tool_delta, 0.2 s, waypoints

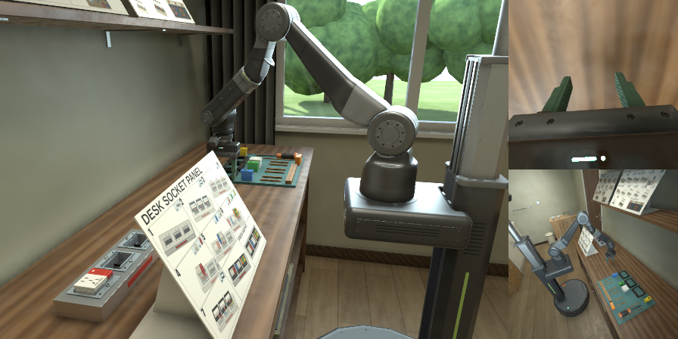R -110 454 1291, -1 100 -1, -98 0 21, 62. Base. Camera 541, 0 32 95, 100 0 0

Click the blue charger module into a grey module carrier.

R337458503500499499500 B500500500
